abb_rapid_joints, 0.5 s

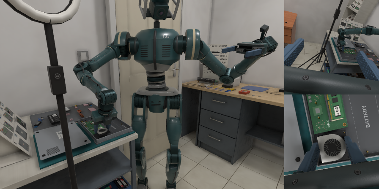R joints 60 33 -84 82 67 -103 4, 420 -237 857, -30 -34 -89, -73 68 -1, 53. L joints -21 44 61 117 132 -86 139, 307 372 1216, 51 -85 -15, -84 -53 11, 110. Torso joints 482. Base. Camera 1094 90 1234, -95 -17 -27, -17 99 -2
T_ROB_R: MoveAbsJ [59.9,32.7,-84.4,82.1,67.3,-103.0,4.0], vmax, fine, tool0;
T_ROB_R: g_MoveTo 52.6;
T_ROB_L: MoveAbsJ [-20.8,44.3,60.9,117.0,131.8,-86.3,139.0], vmax, fine, tool0;
T_ROB_L: g_MoveTo 110.0;
Set_torso [482.5];
Set_base [0.0,0.0,0.0];

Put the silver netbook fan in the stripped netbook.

T_ROB_R: MoveAbsJ [58.5,32.1,-84.8,80.5,66.3,-100.9,2.6], vmax, fine, tool0;
T_ROB_R: g_MoveTo 42.7;
Set_base [0.0,0.3,0.0];
